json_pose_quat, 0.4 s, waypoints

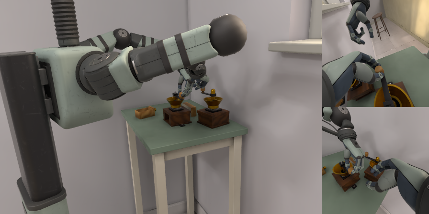R 504 -65 204, 2 65 -76, 100 -4 -1, 25, tips 13 21 104, 20 58 105, 5 58 105, -8 34 55. L 532 34 156, -38 6 -92, 5 100 5, 14, tips 13 -25 104, 19 -52 105, 6 -52 105, -8 -35 47. Base. Camera -209 -808 429, 57 77 -28, 79 -61 -7
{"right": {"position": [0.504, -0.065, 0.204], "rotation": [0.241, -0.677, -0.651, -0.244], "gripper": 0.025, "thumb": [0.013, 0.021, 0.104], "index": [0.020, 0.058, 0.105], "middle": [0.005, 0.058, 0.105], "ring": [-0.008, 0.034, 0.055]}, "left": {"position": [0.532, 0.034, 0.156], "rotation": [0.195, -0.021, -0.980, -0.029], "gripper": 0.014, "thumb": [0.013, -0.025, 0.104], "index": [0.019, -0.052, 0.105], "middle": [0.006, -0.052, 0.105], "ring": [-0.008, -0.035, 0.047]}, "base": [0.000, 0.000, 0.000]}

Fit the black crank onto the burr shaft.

{"right": {"position": [0.504, -0.064, 0.205], "rotation": [0.237, -0.677, -0.652, -0.243], "middle": [0.005, 0.057, 0.105], "ring": [-0.008, 0.033, 0.055]}, "left": {"rotation": [0.196, -0.022, -0.980, -0.022], "gripper": 0.017, "thumb": [0.013, -0.024, 0.104], "index": [0.019, -0.053, 0.105], "middle": [0.005, -0.053, 0.105], "ring": [-0.008, -0.036, 0.047]}}
